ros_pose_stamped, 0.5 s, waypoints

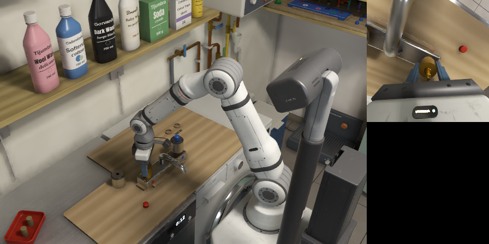R 510 137 86, 0 0 -100, -53 85 0, 41. Base. Camera -306 886 1147, 51 -61 -61, -77 -64 0
pose: {position: {x: 0.5097, y: 0.1369, z: 0.0860}, orientation: {x: 0.273, y: -0.962, z: 0.001, w: 0.002}}
gripper: {position: 0.0415}
base: {forward: 0.0000, left: 0.0000, turn_left: 0.000}

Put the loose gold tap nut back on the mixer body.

pose: {position: {x: 0.5097, y: 0.1369, z: 0.0861}, orientation: {x: 0.273, y: -0.962, z: 0.001, w: 0.002}}
gripper: {position: 0.0570}
base: {forward: 0.0001, left: 0.0000, turn_left: 0.000}
